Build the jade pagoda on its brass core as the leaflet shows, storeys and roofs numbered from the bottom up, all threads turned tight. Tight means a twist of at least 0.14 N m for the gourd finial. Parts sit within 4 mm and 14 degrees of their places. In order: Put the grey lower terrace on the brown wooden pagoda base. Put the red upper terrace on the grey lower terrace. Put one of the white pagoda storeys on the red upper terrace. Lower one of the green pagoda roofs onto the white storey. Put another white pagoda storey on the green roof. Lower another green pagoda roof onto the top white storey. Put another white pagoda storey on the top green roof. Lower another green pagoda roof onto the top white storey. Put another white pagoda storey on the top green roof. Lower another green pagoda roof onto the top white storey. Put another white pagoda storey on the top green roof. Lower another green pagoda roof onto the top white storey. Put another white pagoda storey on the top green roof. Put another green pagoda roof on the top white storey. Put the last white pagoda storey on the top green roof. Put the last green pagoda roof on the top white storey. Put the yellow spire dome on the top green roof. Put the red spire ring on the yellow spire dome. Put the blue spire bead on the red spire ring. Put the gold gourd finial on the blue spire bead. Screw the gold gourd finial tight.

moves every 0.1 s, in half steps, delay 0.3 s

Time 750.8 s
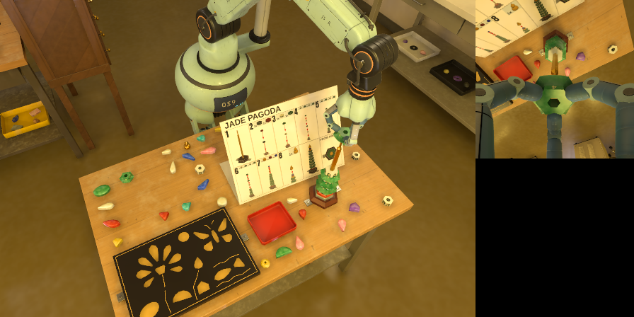C553 R572677406498600501584502446030t500476632i520510632m479511632e519595471

R499530498
R499532498
R500534500
R500532500
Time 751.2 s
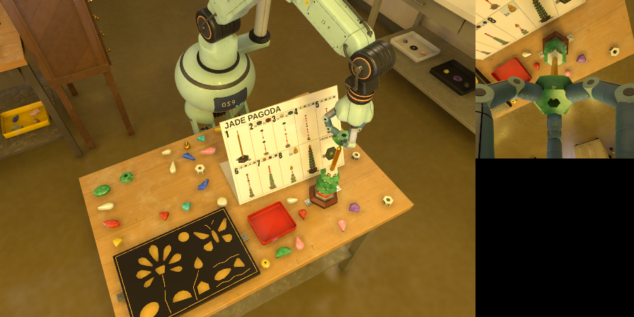C553 R572681406498600501584502446030t500476632i520510632m479511632e520596471

R500528500
R500520500
R500512500
hold
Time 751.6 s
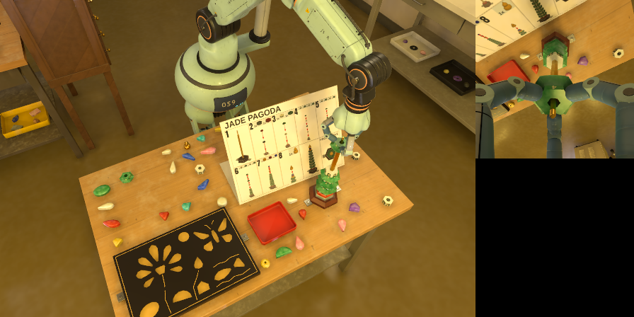C553 R572689406498600501584502446030t500476632i520510632m479511632e521597470

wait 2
R502500499t500502499i497498498m503497498
R502496499t500501500i499500500m501500500
R500488500t500498500i502501500m498501500
R500482500499498498500t500496500i504502500m497502500
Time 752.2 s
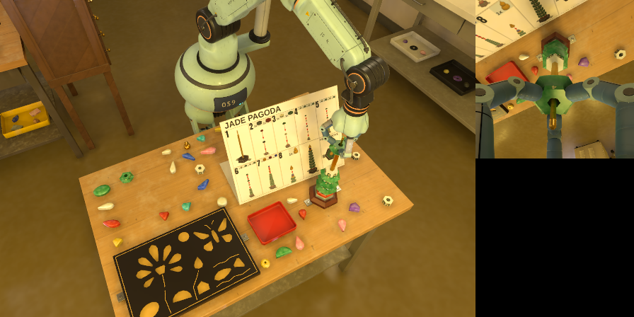C553 R572691406498600501584502446030t500476632i520510632m479511632e521598469

R494482501498488490500t500491502i510506503m491505503
R489488501495478480500t500487509i519511514m482511514
R486496502493474477500t500484514i515510514m485509514
R487502501491474476500t500489511
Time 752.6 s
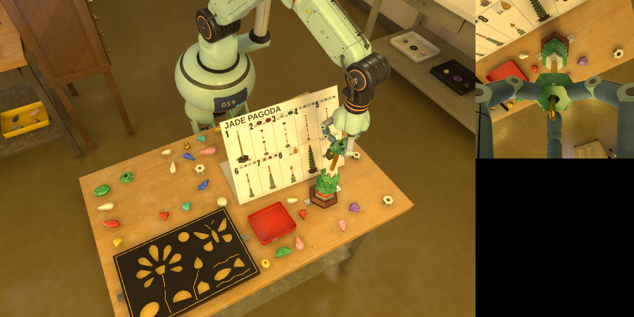C553 R572688406500600500585500448036t500473633i522512632m477513633e521597470

R490506502490472474500
R490506502493474475500t500496502
R489504501493474475500t500499500
R488506499493472475500
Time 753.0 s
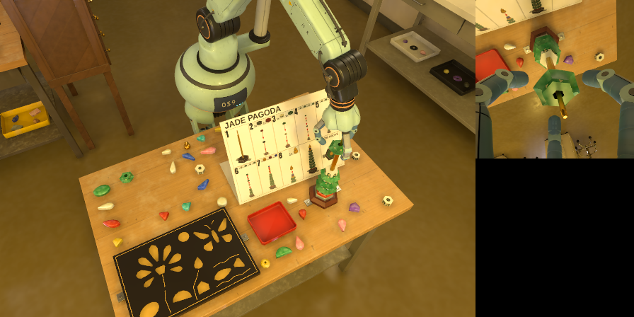C553 R570687406518598496592482466073t500456646i539522646m461522647e514591473

R492506497493472475500
R496508495493474477500
R498520496495484485500
R500532500
